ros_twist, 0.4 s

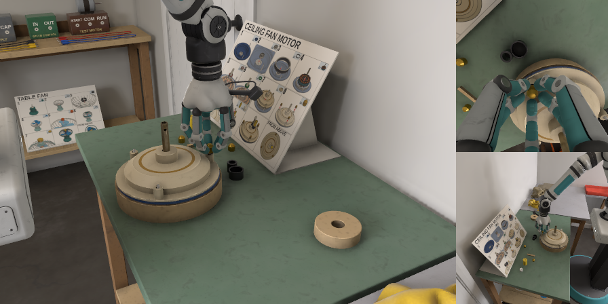R 523 141 94, 0 0 -100, -100 -4 0, 22, tips 0 -19 147, 18 -6 147, 11 15 147, -12 16 147, -19 -6 147. Base. Camera 197 -640 511, 38 80 -46, 90 -43 -1

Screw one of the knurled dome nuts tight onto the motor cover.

twist: {linear: {x: 0.001, y: -0.003, z: -0.010}, angular: {x: 0.00, y: 0.00, z: -0.35}}
gripper: {position: 0.000}
thumb: {thumb_x: 0.000, thumb_y: 0.003, thumb_z: -0.002}
index: {index_x: -0.002, index_y: 0.001, index_z: -0.001}
middle: {middle_x: 0.002, middle_y: 0.000, middle_z: -0.001}
ring: {ring_x: 0.004, ring_y: -0.007, ring_z: 0.001}
little: {little_x: 0.011, little_y: 0.006, little_z: 0.001}
cmd_vel: {linear: {x: 0.000, y: 0.000}, angular: {z: 0.000}}
